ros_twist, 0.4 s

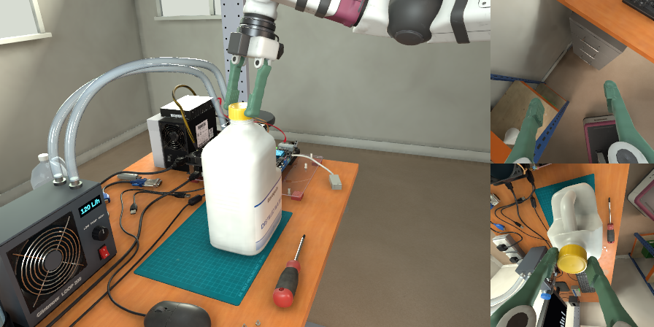R 423 -637 280, 30 10 -95, -31 95 0, 46. L 581 210 239, 44 0 -90, 10 -99 5, 100. Camera 652 -16 470, -31 -85 -42, -93 37 -5

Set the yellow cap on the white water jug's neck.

right_twist: {linear: {x: -0.001, y: 0.002, z: -0.011}, angular: {x: 0.00, y: 0.00, z: -0.38}}
right_gripper: {position: 0.034}
left_twist: {linear: {x: 0.000, y: 0.000, z: 0.000}, angular: {x: 0.00, y: 0.00, z: 0.00}}
left_gripper: {position: 0.100}
